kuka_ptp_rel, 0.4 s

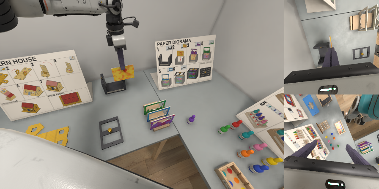R joints 7 124 19 103 -49 104 -157, 317 -397 396, 0 0 -100, 0 100 0, 128. L joints 116 33 -124 70 -62 81 -26, 567 271 198, 0 -1 -100, -80 -59 1, 2. Torso joints 381. Base. Head 18 49. Camera 144 24 527, 62 20 -76, 31 -95 0

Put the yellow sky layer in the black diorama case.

L: PTP_REL {A1 -4.66, A2 1.66, A3 1.05, A4 -16.36, A5 -0.86, A6 3.80, A7 -16.08}
L: GRIP(0.0)
